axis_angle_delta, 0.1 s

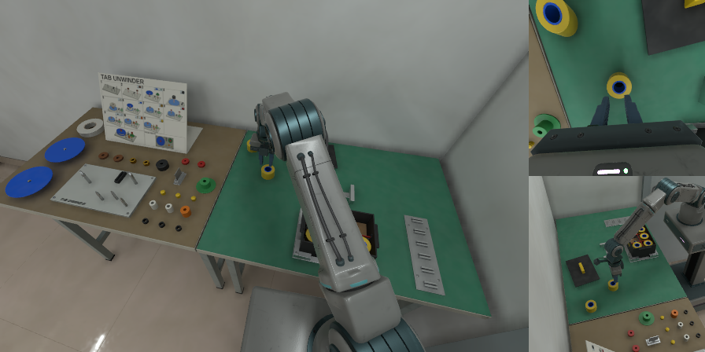R 645 264 887, 0 0 -100, -6 -100 0, 27. Base. Camera 0 163 1571, 64 11 -76, 17 -99 0

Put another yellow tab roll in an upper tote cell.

position: 1.0 1.0 -1.3; rotation: 0.60 -0.79 0.10 0.3
